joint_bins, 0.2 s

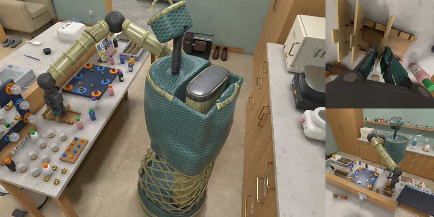R joints 119 -16 65 83 126 65 -28, 577 392 54, 0 0 -100, -93 -38 0, 16. Torso joints 557. Base. Camera -458 755 1015, 43 -57 -70, -78 -63 2

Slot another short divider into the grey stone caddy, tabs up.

128 128 128 128 129 128 128 36 127 128 128 128
